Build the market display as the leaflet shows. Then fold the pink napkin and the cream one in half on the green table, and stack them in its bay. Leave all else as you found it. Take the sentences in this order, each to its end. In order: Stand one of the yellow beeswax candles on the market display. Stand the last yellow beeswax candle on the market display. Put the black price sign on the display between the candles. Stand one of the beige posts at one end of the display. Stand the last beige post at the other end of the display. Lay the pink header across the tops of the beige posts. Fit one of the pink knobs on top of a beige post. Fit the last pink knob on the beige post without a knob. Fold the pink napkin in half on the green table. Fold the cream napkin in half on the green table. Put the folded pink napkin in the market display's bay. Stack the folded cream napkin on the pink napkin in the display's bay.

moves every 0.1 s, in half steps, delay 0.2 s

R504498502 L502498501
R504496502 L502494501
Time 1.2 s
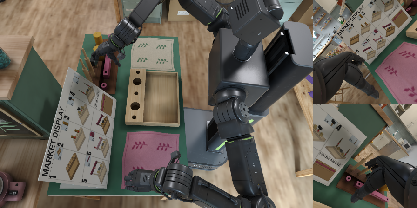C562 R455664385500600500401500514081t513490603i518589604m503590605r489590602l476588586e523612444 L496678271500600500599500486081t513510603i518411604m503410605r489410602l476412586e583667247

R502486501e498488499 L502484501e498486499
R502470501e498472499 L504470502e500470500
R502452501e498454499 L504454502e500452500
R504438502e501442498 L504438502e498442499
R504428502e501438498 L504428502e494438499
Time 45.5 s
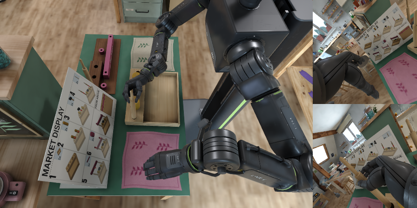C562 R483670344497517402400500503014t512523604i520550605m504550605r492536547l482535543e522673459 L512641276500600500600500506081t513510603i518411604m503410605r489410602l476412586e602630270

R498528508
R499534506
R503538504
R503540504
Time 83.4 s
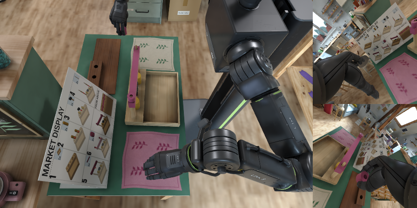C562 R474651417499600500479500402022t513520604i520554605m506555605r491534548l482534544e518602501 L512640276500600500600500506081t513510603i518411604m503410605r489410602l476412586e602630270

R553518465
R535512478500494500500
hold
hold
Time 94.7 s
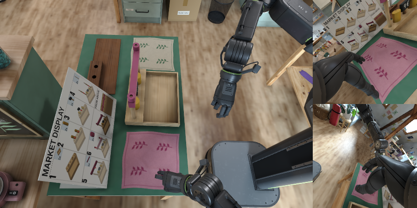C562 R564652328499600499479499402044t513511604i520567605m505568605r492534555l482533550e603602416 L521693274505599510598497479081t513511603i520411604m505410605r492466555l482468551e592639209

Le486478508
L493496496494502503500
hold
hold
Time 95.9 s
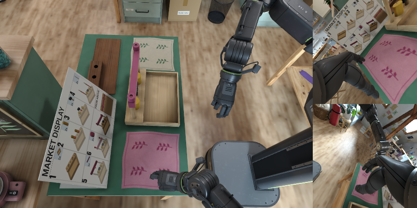C562 R564652328499600499479499402044t513511604i520567605m505568605r492534555l482533550e603602416 L518693273500600500597500477081t513511603i520411604m505410605r492466555l482468551e589634211

R494506499500506500500t500499500i500502500m500502500 Lt500499500i500504501m500502500
R483516498500514500500t500493500i500507500m500507500 L503500499t500493501i500510501m500507500
R466534495500526500500t500492500i500508500m500508500 L501502498t500489501i500507501m500512500
R451548494500536500500 L500504500t500492501i500505500m500511500
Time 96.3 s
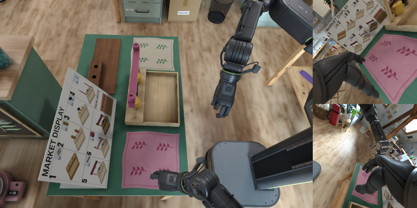C562 R563653328499600499477499403048t513509605i520570606m505570605r492534555l482533550e603602416 L518693273500600500597500477081t513508604i520416605m505413605r492466555l482468551e589634211

R440560492500544500500i500503500 L498504499t500494500i500504500m500505500
R434566491500548500500 L498506499t500496500i500504500m500503500
R430568491500552500500 L498506499t500485501i500506501m500506500r500500499l500500499
R428568490500552500500e459516459 L498506499t500499500i500501500m500501500r500500501
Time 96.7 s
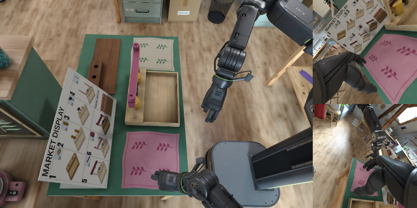C562 R555661327500600499458499409060t513503604i520576606m505576605r492534555l482533550e599603413 L517694273500600500597500477064t513499604i520423605m505423605r492466555l482468551e589635211

R428568490499554502500e457520454 L498506499502498501500r500500501
R428568490501552503500 L498508499
R428570490501554503500 L498508499
R428568490501552503500 L497508501t500501500
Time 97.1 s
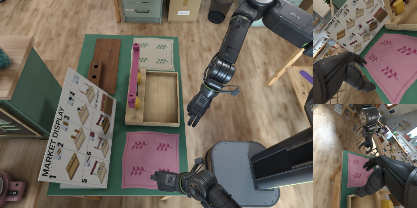C562 R543672326500600500435500424060t513503604i520576606m505576605r492534555l482533550e593606407 L517695273500600500597500477060t513497605i520424606m505424605r492466556l482468550e589636211

R428568490499554502500 L497508501r500500499
R427568492499554502500 L497508501
R427570492499554502500 L500506500
R429570493502554501500 L500504500
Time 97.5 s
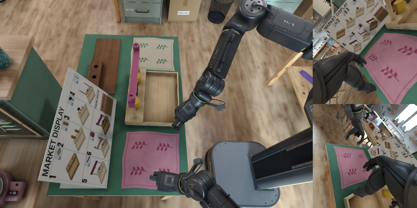C562 R532683324500600500416500445060t513503604i520576606m505576605r492534555l482533550e587613399 L516696273500600501597500478061t513498605i520424605m505424605r492466555l482468550e589636212

R431566492502550501500 L500504500
R436560492502548501500e472548430
R451548494501538503500e479536443 L500502500
R466534495501528503500
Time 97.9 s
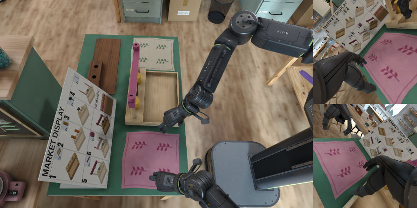C562 R521693323501600500405501469060t513503604i520576606m505576605r492534555l482533550e582622390 L516697273500600501597500478061t513498605i520424605m505424605r492466555l482468550e589637212

R481518497
L502498501
hold
hold
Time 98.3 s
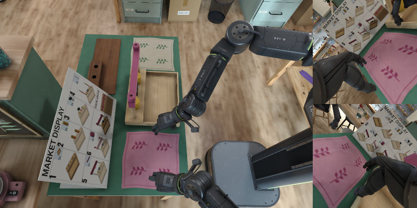C562 R517698322500600500402500481060t513503604i520576606m505576605r492534555l482533550e580625384 L516698273500600501597500478061t513498605i520424605m505424605r492466555l482468550e589637212

hold
R493510501500506500500t500503500i500498500m500497500 L493510501499496502500t500497500i500502500m500503500
R482522499500510500500t500509500i500493500m500492500 L483522502499490502500t500492500i500508500m500508500
R464544499498520499500t500512500i500489500m500488500 L465544501497482501500t500488500i500511500m500512500
R451562498498528499500t500512500i500489500m500488500 L451562503498474499500t500489500i500511500m500512500
